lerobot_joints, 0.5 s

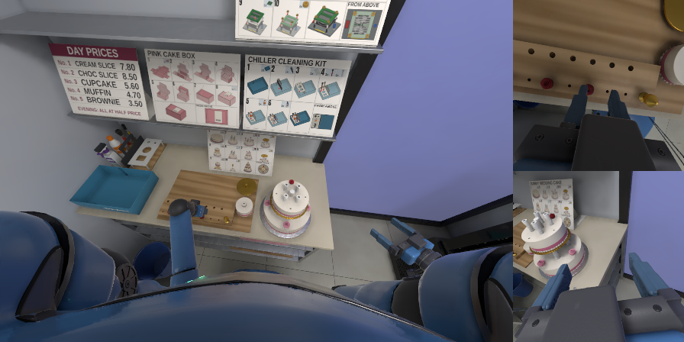R joints 78 -1 107 70 -111 -80, 331 -464 292, 81 42 -40, 46 -89 1, 94. L joints 20 -12 109 9 -79 -26, 417 305 119, 34 -3 -94, -10 -100 0, 35. Torso joints 845. Base. Camera 102 5 940, 58 4 -82, 7 -100 0
{"right_j1.pos": 78.4, "right_j2.pos": -0.5, "right_j3.pos": 107.3, "right_j4.pos": 70.2, "right_j5.pos": -110.6, "right_j6.pos": -80.4, "right_grip.pos": 100, "left_j1.pos": 20.4, "left_j2.pos": -12.5, "left_j3.pos": 109.4, "left_j4.pos": 8.9, "left_j5.pos": -78.8, "left_j6.pos": -26.2, "left_grip.pos": 37, "t1.pos": 845.0, "forward.pos": 0.0, "left.pos": 0.0, "turn_left.pos": 0.0}

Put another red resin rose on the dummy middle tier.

{"right_j1.pos": 78.5, "right_j2.pos": -0.5, "right_j3.pos": 107.3, "right_j4.pos": 70.2, "right_j5.pos": -110.6, "right_j6.pos": -80.5, "right_grip.pos": 100, "left_j1.pos": 23.9, "left_j2.pos": -11.9, "left_j3.pos": 101.6, "left_j4.pos": 9.8, "left_j5.pos": -72.0, "left_j6.pos": -30.4, "left_grip.pos": 37, "t1.pos": 845.0, "forward.pos": 0.2, "left.pos": 0.0, "turn_left.pos": 0.0}
